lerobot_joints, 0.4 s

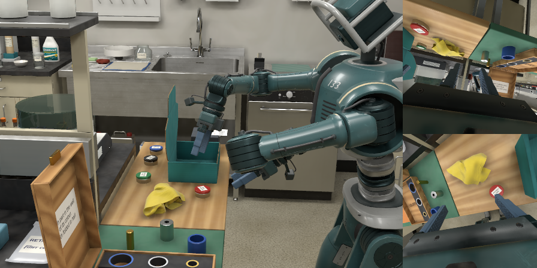R joints 74 36 -73 107 69 -81 76, 492 -80 181, 29 25 -92, -10 -95 -29, 110. L joints 79 16 -112 134 20 -113 121, 371 49 142, 81 6 -58, -7 100 0, 45. Torso joints 471. Base. Camera 351 1433 760, 8 -94 -33, -100 -9 1
{"right_j1.pos": 74.0, "right_j2.pos": 36.5, "right_j3.pos": -73.0, "right_j4.pos": 107.4, "right_j5.pos": 69.4, "right_j6.pos": -80.7, "right_j7.pos": 76.4, "right_grip.pos": 100, "left_j1.pos": 78.8, "left_j2.pos": 15.6, "left_j3.pos": -111.6, "left_j4.pos": 134.2, "left_j5.pos": 20.0, "left_j6.pos": -112.8, "left_j7.pos": 121.3, "left_grip.pos": 41, "t1.pos": 471.5, "forward.pos": 0.0, "left.pos": 0.0, "turn_left.pos": 0.0}

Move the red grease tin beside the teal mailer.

{"right_j1.pos": 74.1, "right_j2.pos": 36.4, "right_j3.pos": -75.9, "right_j4.pos": 104.6, "right_j5.pos": 75.8, "right_j6.pos": -91.7, "right_j7.pos": 90.9, "right_grip.pos": 100, "left_j1.pos": 78.8, "left_j2.pos": 15.6, "left_j3.pos": -111.6, "left_j4.pos": 134.2, "left_j5.pos": 20.0, "left_j6.pos": -112.8, "left_j7.pos": 121.3, "left_grip.pos": 41, "t1.pos": 471.1, "forward.pos": 0.0, "left.pos": 0.0, "turn_left.pos": 0.0}
